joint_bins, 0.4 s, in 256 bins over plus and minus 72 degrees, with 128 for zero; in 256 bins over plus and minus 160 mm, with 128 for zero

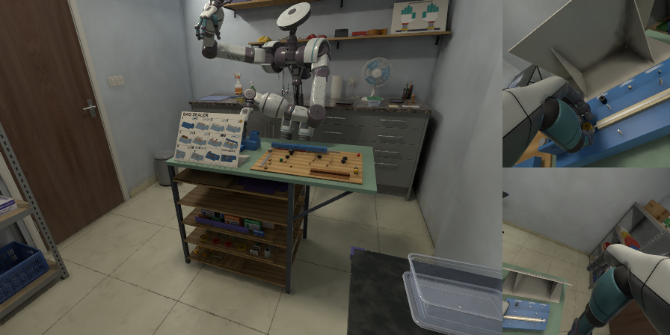R joints 114 47 -57 104 -104 107 -131, 650 -221 1495, 0 0 -100, 100 0 0, 119, tips 21 -14 152, 30 130 154, 6 130 155. L joints 52 20 -60 110 7 -107 79, 626 -16 914, 0 1 -100, -92 -39 0, 19, tips 22 -39 153, 33 -78 154, 9 -78 154. Torso joints 543. Base. Camera 1834 1043 1395, -70 -58 -41, -63 78 -4

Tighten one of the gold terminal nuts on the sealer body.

128 128 128 128 128 128 128 255 128 128 128 128 128 128 128 128 128 128 128 128 128 128 128 128 28 127 125 128 128 131 128 128 131 128 128 128 128 128
